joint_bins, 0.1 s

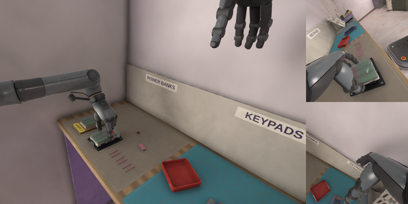R joints 105 40 -61 71 -107 91 -128, 606 34 441, 0 0 -100, 100 0 0, 96, tips 17 -13 122, 29 106 124, 6 107 125, -18 107 121. L joints 2 58 1 96 93 -83 -70, 466 411 34, -1 0 -100, -27 96 0, 40, tips 14 -10 123, 27 -88 125, 6 -45 63, -14 -43 56. Torso joints 704. Camera 246 -154 457, 58 70 -42, 79 -61 7

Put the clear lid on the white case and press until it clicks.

128 127 128 127 128 128 128 255 128 128 128 128 128 128 128 128 128 128 128 128 130 128 127 126 128 128 128 66 128 128 128 128 128 128 128 128 128 128 128 128 128
